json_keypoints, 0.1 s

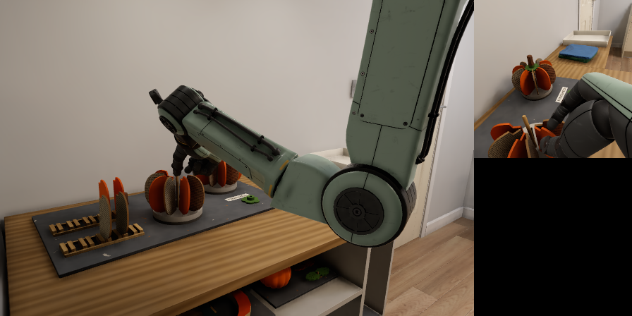R 598 16 159, 64 12 -76, 14 -99 -4, 4, tips 20 40 149, 21 73 150, 8 52 89, -13 49 80. Base. Camera -109 386 386, 77 -59 -24, -60 -80 2
{"arm": {"points": [521.8, 1.7, 250.6, 596.7, 27.4, 159.7, 599.9, 3.9, 158.8], "thumb": [19.5, 39.7, 148.6], "index": [21.0, 72.9, 150.3], "middle": [8.3, 52.1, 89.0], "ring": [-13.2, 48.7, 79.7]}, "base": [0.0, 0.0, 0.000]}

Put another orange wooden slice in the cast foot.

{"arm": {"points": [548.1, 64.7, 252.3, 624.2, 81.7, 160.4, 624.7, 58.0, 159.5], "thumb": [19.4, 39.6, 148.9], "index": [20.8, 73.6, 150.4], "middle": [8.3, 51.6, 88.5], "ring": [-13.2, 48.8, 79.3]}, "base": [-0.1, 0.0, 0.000]}
